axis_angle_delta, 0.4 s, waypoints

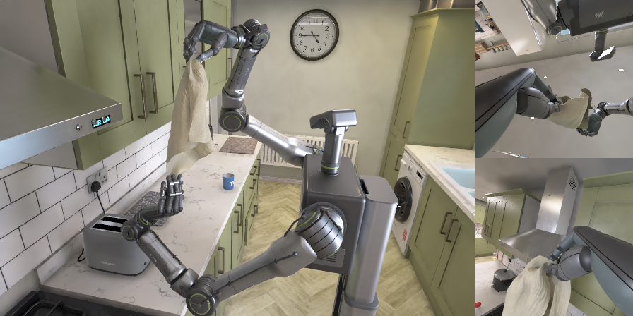R 481 188 1786, 32 67 -67, 70 31 64, 0, tips 19 45 149, 25 65 150, 2 61 151, -14 57 145, -33 60 129. L 543 222 1420, -18 -27 95, 91 -41 5, 0, tips 19 -53 148, 26 -62 150, 2 -58 148, -15 -57 145, -33 -60 130. Camera 172 999 1828, 20 -91 -37, -97 -22 2

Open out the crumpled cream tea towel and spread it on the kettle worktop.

right position: 4.0 -10.0 -4.5; rotation: 0.88 0.21 -0.43 14.5; gripper: 0.0; thumb: 0.6 5.0 -2.9; index: -0.2 -2.9 -1.5; middle: 0.4 -1.7 -1.0; ring: 0.1 -0.6 -0.3; little: 0.0 0.0 0.0
left position: -2.0 1.4 1.7; rotation: 0.22 0.88 -0.42 25.4; thumb: 0.7 -4.8 -2.9; index: -0.4 3.1 -1.5; middle: 0.4 1.2 -0.6; ring: 0.0 0.0 0.0; little: 0.0 0.0 0.0
